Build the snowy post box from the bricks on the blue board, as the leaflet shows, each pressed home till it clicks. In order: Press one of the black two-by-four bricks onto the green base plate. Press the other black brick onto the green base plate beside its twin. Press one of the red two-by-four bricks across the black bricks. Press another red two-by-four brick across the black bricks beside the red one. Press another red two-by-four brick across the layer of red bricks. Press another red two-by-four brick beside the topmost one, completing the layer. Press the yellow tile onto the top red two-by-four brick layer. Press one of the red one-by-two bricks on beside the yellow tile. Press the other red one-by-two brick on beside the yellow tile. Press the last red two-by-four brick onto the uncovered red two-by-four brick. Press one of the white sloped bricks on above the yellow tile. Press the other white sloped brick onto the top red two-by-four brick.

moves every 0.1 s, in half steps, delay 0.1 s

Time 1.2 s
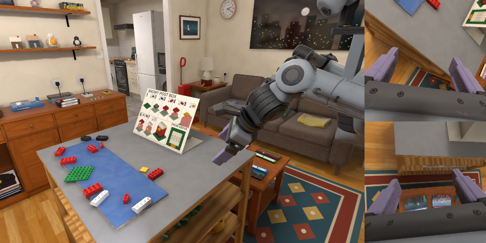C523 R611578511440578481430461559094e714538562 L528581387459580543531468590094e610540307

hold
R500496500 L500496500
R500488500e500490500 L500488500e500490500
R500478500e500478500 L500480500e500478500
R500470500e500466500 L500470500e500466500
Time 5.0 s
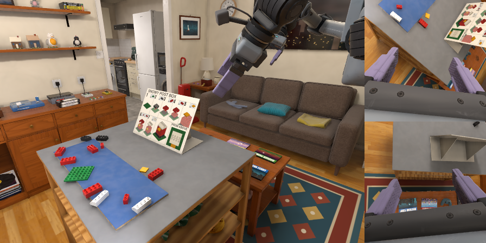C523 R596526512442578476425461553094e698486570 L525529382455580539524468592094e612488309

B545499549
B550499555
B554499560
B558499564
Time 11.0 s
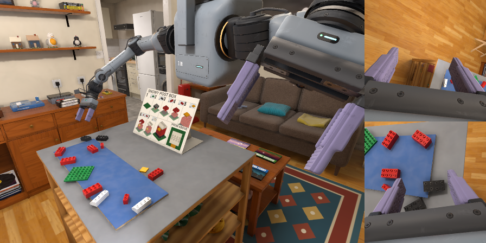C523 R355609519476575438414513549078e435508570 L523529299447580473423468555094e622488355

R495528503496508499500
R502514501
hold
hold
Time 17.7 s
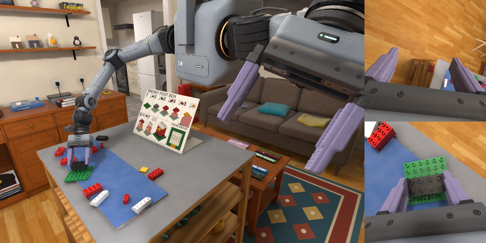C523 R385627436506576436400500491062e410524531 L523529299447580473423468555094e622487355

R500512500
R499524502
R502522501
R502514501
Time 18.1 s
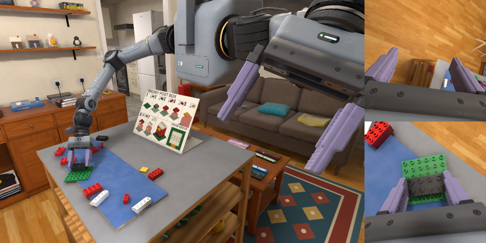C523 R385630436506576436400500491062e410525530 L523529299447580473423468555094e622487355

hold
hold
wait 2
R503512503502500501500
R504524506
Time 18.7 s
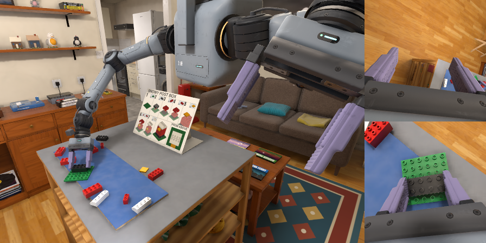C523 R385631436506576436400500491062e411526530 L523529299447580473423468555094e622487355

R508534509504500499500
R511542512507500498500
R512542514
hold
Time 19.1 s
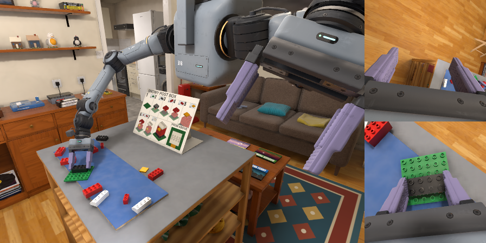C523 R385632436506576435400500491063e411527529 L522529299447580473423468555094e622487355

R512540514509500499500
hold
hold
R506520506504500499500
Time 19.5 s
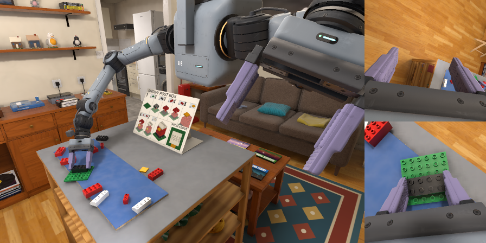C523 R385632436506576435400501491063e411527529 L522529299447580473423468555094e622487355

R502504501502500501513
R500500500501500503500
hold
hold
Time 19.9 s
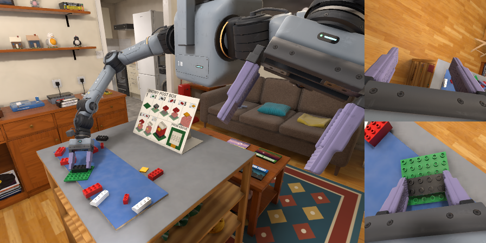C523 R385632436506576435400500491063e411527530 L523529299447580473423468555094e622488355

hold
hold
R500496500
R499476502
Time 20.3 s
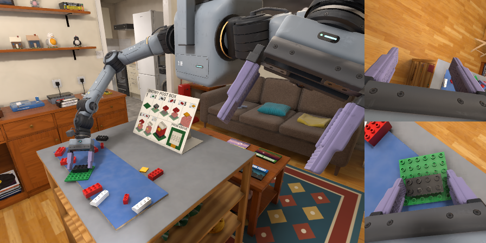C523 R385632436506576436400500491076e411527529 L523529299447580473423468555094e622487355

R498456512500502500500
R494450544500506500500
R493458578501508498503
R493470597501508498500
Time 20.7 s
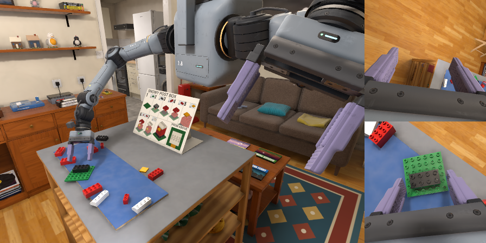C523 R384623443504576436400500494076e412522536 L523529299447580473423468555094e622487355

R492482601502506501500
R492492602502506501500
R492494602500508500500
R494498603500508500500
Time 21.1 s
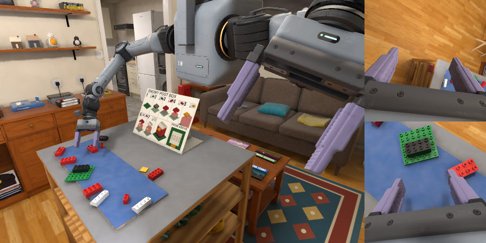C523 R382619466500577436400500500079e420516552 L523529299447580473423468555094e622487355

R492502602501508498500
R492504602501508498500
R491504604502508501500
R492508602502508501500
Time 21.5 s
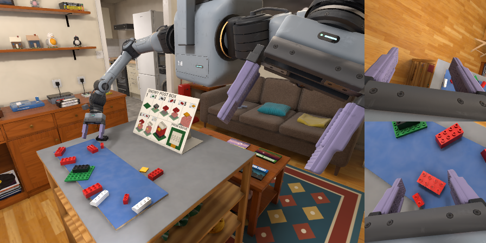C523 R380619489496577437400500506079e428512564 L523529299447580473423468555094e622487355

R492510602500508500500
R492512602500508500500
R493514599503508499500
R493518580502506501500
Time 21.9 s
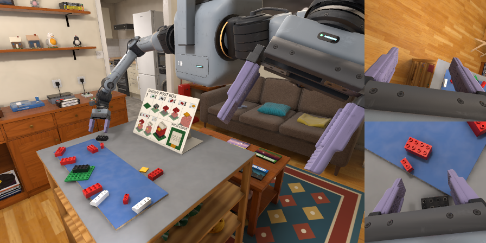C523 R379621512492578438401500513079e435510570 L523529299447580473423468555094e622487355

R496520558500504500500
R499514529
hold
hold
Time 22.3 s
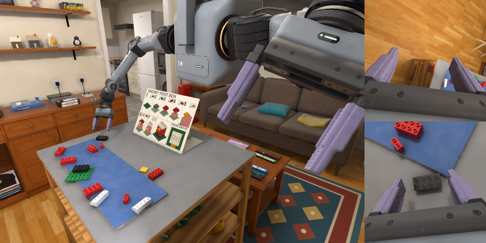C523 R378624523491578438401500515079e436510571 L523529299447580473423468555094e622487355

R500500500
R499504497
R499530489
R500556481502498501500e464526467
R501552485e468524469
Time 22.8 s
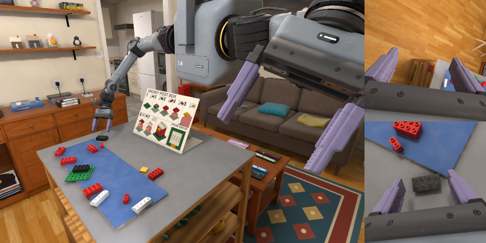C523 R377627522491578438401500515079e435512569 L523529299447580473423468555094e622487355

R497530495500498500470e485520482
R503516505500500500500
R500506500
hold
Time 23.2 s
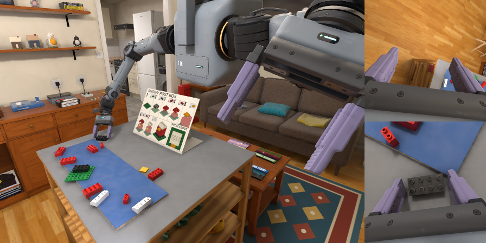C523 R378635520492578438401500514079e430516565 L523529299447580473423468555094e622488355

hold
hold
hold
hold
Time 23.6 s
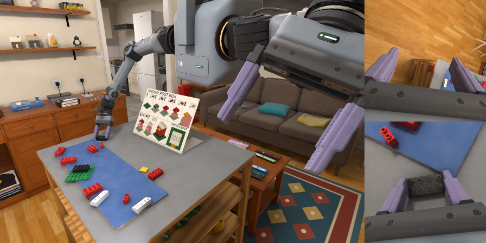C523 R378635520491578438401500514062e430516565 L523529299447580473423468555094e622488355

hold
R499476496500498500500
R500450487
R502438463500496500500
R507436435501494498500
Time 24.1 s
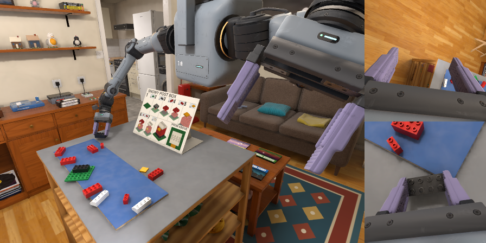C523 R378628518491578438401499513062e432513567 L523529299447580473423468555094e622488355

R507444416501492498500
R507456408500492500500
R510468400500494500500
R508474398500494500500
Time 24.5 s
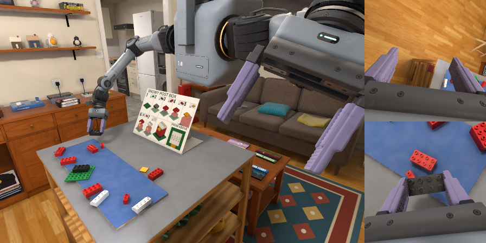C523 R379617498495578438400500508062e433509569 L523529299447580473423468555094e622488355

R508480399498492499500
R508486398498492499500
R508490398500494500500e456506454
R509494396500494500500
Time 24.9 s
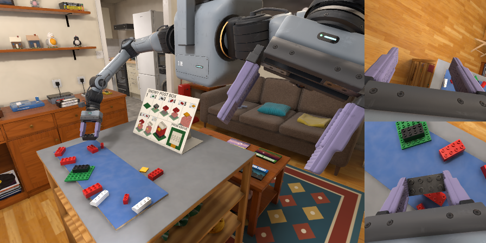C523 R381613476499578438400500502062e427511562 L523529299447580473423468555094e622488355

R506498397500494500500
R508506398500494500500
R508510398500494500500
R510514398500494500500
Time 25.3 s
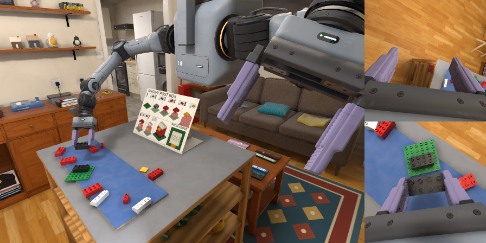C523 R383613452502578438400500497062e417514549 L523529299447580473423468555094e622487355

R510524400500494500500
R507534408500494500500e469526416
R505540432500496500500
R502540463499496502500
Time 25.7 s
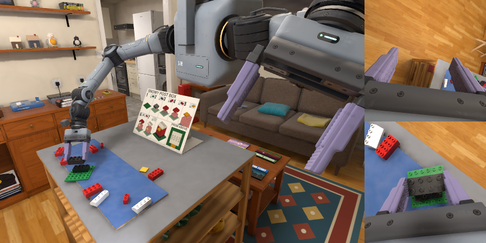C523 R385619431505578438400501492062e409520532 L523529299447580473423468555094e622488355

R502528486
hold
hold
hold
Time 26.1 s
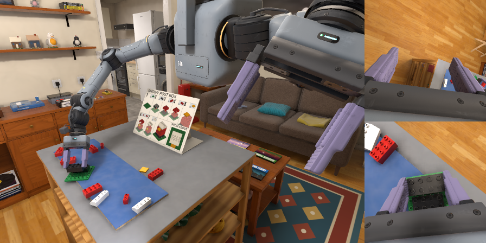C523 R386624428505578438400500491062e408523525 L523529299447580473423468555094e622488355

R504506501
R506512502
R505518504
R501518503
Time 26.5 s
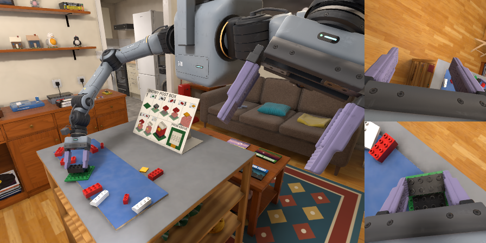C523 R386626428505578438400500491062e408524525 L523529299447580473423468555094e622488355

R499518502
R500516500
R499514502
R501510504
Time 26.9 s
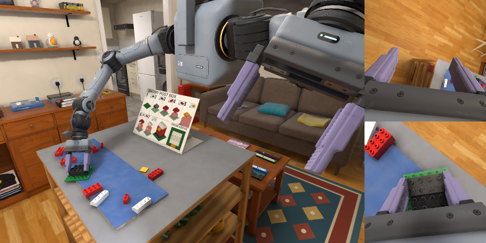C523 R386630429506578438400500491062e409526524 L523529299447580473423468555094e622488355

R501506503
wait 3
R500502500
R504512501503502499500
R505522504
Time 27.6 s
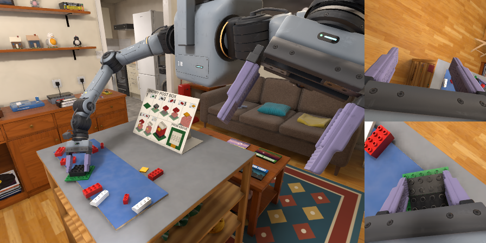C523 R386631429505578438400500491062e409527524 L523529299447580473423468555094e622488355

R510534509504500499500
R513542513507500498500
R513540513
R513540513
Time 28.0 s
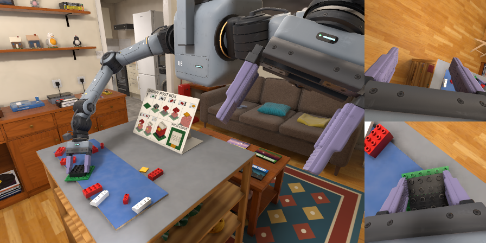C523 R386632429506578438400500491063e409528524 L522529299447580473423468555094e622488355

hold
hold
R506520508504500499500
R501504503502500501513
R499500502
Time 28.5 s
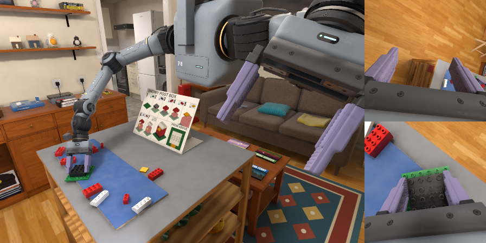C523 R386632429505578438400500491063e409528524 L523529299447580473423468555094e622488355

hold
R498500499500500500500
R501496498
R500474500500504500500
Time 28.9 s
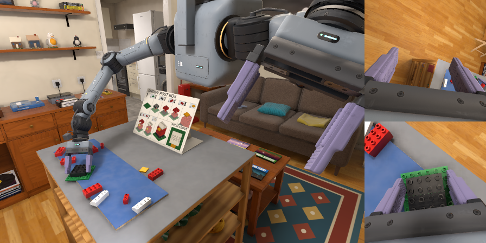C523 R386632429506578438400500492076e409528524 L523529299447580473423468555094e622488355

R498454508500508500500
R492450537500520500500
R491456566502532501503
R491468585502536501500
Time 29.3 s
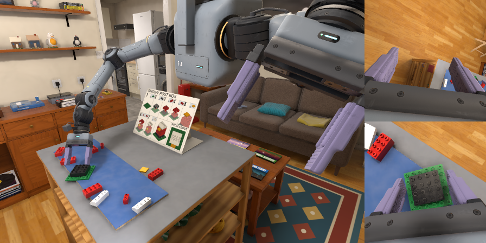C523 R385623435498578438400500503076e410523531 L523529299447580473423468555094e622488355

R488482589500536500500
R488494593498536499500
R490500594498536499500e540480566
R490504596500536500500
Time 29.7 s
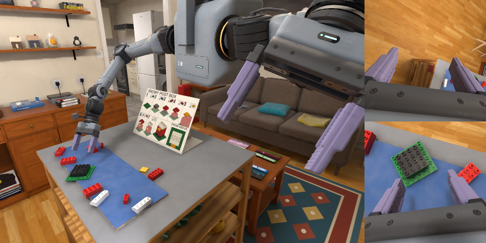C523 R383619455481578441405500531079e418519550 L523529299447580473423468555094e622488355

R488506595500536500500
R490514596500538500500
R489518591500536500500
R491522573500530500500
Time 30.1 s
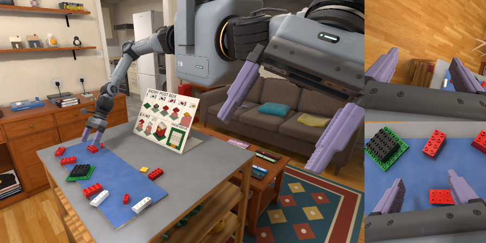C523 R380621476465578449418500557079e427515562 L523529299447580473423468555094e622488355

R494522551502522501500
R498514525502512501500
R499504508
hold
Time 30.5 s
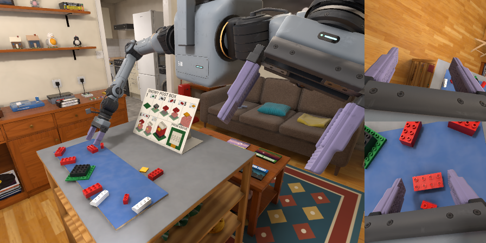C523 R379624486458579455426500568079e430515565 L523529299447580473423468555094e622488355

hold
R492522493
R487542487
R491540489498498499500
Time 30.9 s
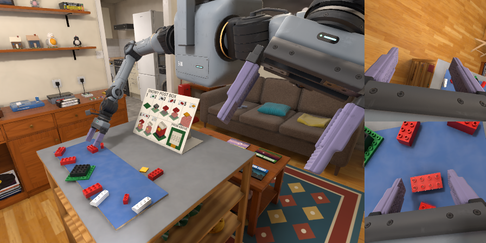C523 R378628485458579455426500568079e430516564 L523529299447580473423468555094e622488355

R499528497500498500470
R499514502
R500506500
hold
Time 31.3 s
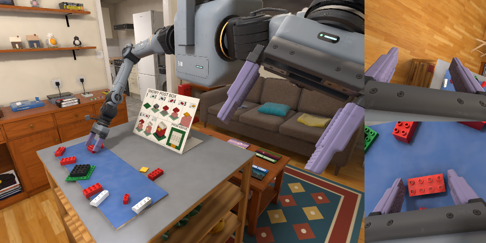C523 R377633484459579454426500567079e427520560 L523529299447580473423468555094e622488355

hold
hold
hold
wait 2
R502478492500508500500
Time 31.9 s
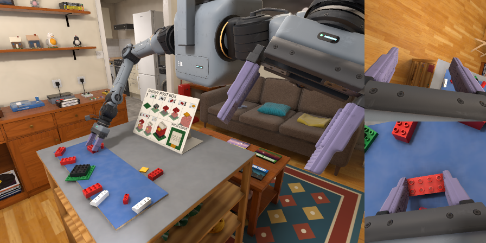C523 R377633484459579454426500567062e427520560 L523529299447580473423468555094e622488355

R505456478500518500500
R508452450500526500500e489492490
R513460422500534500500e469506465
R518470407500538500500
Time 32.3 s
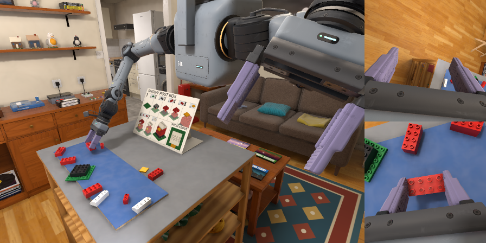C523 R379625477452579461437500578062e426518560 L523529299447580473423468555094e622488355

R520478408500538500500
R522484408500538500500
R522490406500538500500
R520496406502538501500
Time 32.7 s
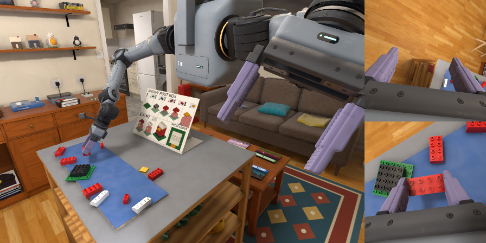C523 R384620456443578476462500593062e417525545 L523529299447580473423468555094e622488355

R519500409502536501500
R518508426500532500500
R515516448501526498500
R509514473501514498500
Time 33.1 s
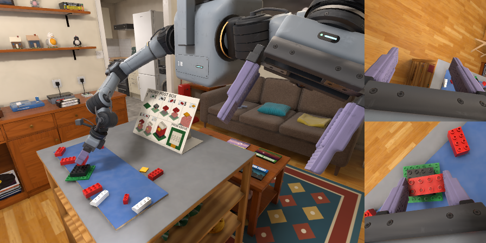C523 R388621438438578491487501599062e414541521 L523529299447580473423468555094e622488355

hold
R499502502
hold
hold
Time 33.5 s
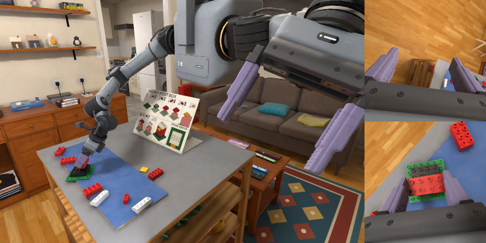C523 R388622436438579494491500600062e416546515 L523529299447580473423468555094e622488355

hold
R501512498
R501522498
R501520498
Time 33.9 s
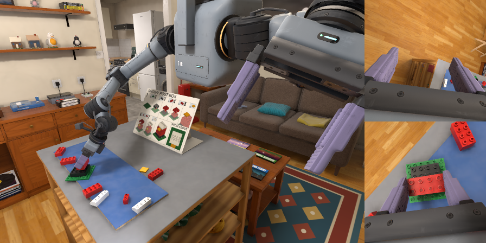C523 R388624435439579494491500600062e416546514 L523529299447580473423468555094e622488355

R500512500
R500506500
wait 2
R502512501
R503522503503500499500
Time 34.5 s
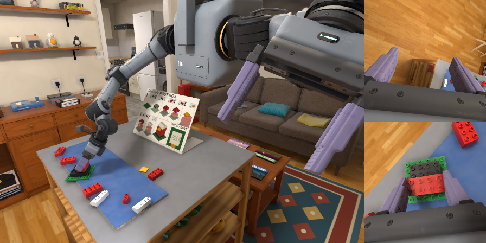C523 R388626435438579494491500600062e416546514 L523529299447580473423468555094e622488355

R506532506503500497500
R510540509502498494500
R510538509
hold
